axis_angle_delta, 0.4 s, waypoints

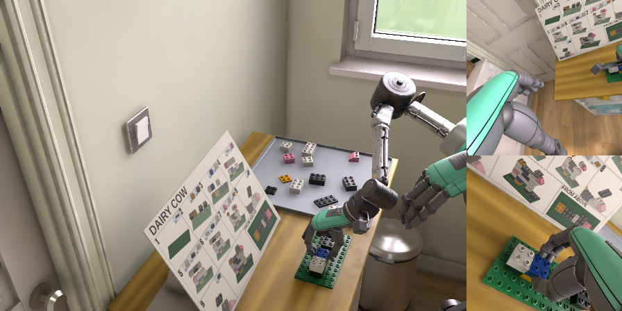R 495 -131 42, 7 5 -100, 90 -43 4, 26, tips 16 26 124, 23 67 125, 6 66 124, -10 43 56, -22 42 51. L 347 95 347, 0 0 -100, -100 0 0, 96, tips 15 12 123, 21 -106 124, 4 -106 125, -13 -107 122, -28 -104 102. Base. Camera 691 752 909, 1 -84 -54, -100 2 -5

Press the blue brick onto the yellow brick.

right position: 0.0 0.0 0.0; rotation: -0.24 0.97 0.09 0.7; gripper: 2.8; thumb: 0.0 -0.2 0.0; index: 0.0 0.2 0.0; middle: 0.0 0.1 0.1; ring: 0.0 0.0 0.0; little: 0.0 0.0 0.0
left position: 0.2 0.0 0.0; rotation: 0.18 0.98 0.00 0.1
base: 0.0 0.0 0.0
